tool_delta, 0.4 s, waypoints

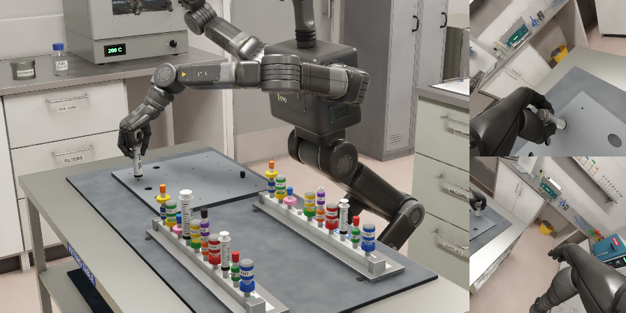R -272 262 2211, 0 100 0, -87 0 -50, 96, tips 15 -12 123, 21 106 124, 4 106 125, -13 107 122, -28 104 102. L -282 577 1690, 0 100 0, 94 0 35, 15, tips 15 -31 124, 23 -61 125, 6 -61 125, -10 -40 63, -21 -40 57. Base. Camera 1534, -1 33 94, 100 2 0

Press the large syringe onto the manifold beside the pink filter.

R500500500 L460528464500500498486t502479493i498511496m500510495r500500496l500500497 B500500500
